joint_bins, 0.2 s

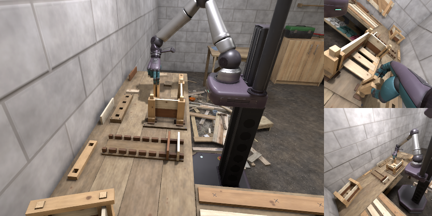R joints 44 37 27 102 22 61 -125, 448 -63 138, 0 1 -100, -1 100 1, 32, tips 15 23 124, 24 70 125, 6 70 125, -10 43 56, -22 42 51. Torso joints 719. Base. Camera 326 1038 606, 7 -86 -51, -100 -9 3

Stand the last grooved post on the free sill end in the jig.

128 128 128 128 128 128 128 89 128 120 129 128 133 129 128 133 129 128 128 128 128 128 128 128 128 128 128
